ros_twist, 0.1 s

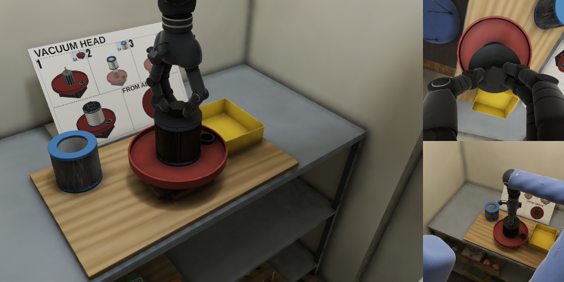R 742 -10 231, -1 0 -100, 95 30 -1, 32, tips 0 -27 176, 15 27 177, -15 29 178. Base. Camera 116 386 679, 63 -50 -59, -60 -80 5

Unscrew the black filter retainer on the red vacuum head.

twist: {linear: {x: 0.000, y: 0.000, z: 0.000}, angular: {x: 0.00, y: 0.00, z: 1.29}}
gripper: {position: 0.017}
thumb: {thumb_x: 0.000, thumb_y: -0.036, thumb_z: 0.022}
index: {index_x: 0.000, index_y: 0.015, index_z: 0.016}
middle: {middle_x: 0.000, middle_y: 0.018, middle_z: 0.014}
cmd_vel: {linear: {x: 0.000, y: 0.000}, angular: {z: 0.00}}
